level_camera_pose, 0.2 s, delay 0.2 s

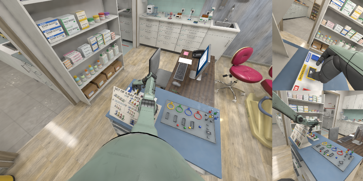R 0 792 645, -11 99 -13, -81 -1 59, 14, tips 20 33 149, 20 80 150, 8 52 90, -13 48 80. Base. Camera 871, 0 77 64, 100 0 0
R500698411489599487419499559014t500500500i500500500m500500500r500500500 B500500500

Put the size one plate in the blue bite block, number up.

R509681408489599488423499564005t500506500i501493500
